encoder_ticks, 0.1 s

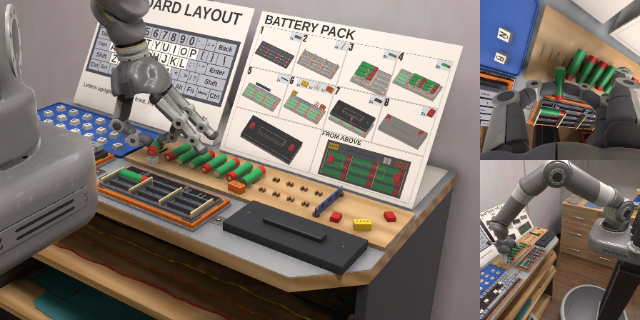R joints -44 57 -22 88 0 44 79, 622 239 46, 9 -18 -98, 35 -92 20, 10, tips 0 -18 158, 30 106 171, 0 15 160, -30 100 174. Torso joints 829. Base. Camera -289 -550 589, 76 49 -43, 55 -83 2
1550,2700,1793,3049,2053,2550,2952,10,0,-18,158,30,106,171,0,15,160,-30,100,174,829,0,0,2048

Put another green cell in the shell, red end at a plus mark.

1577,2620,1859,3201,2026,2377,2805,0,0,-15,156,30,110,169,0,10,157,-30,100,175,829,0,0,2048
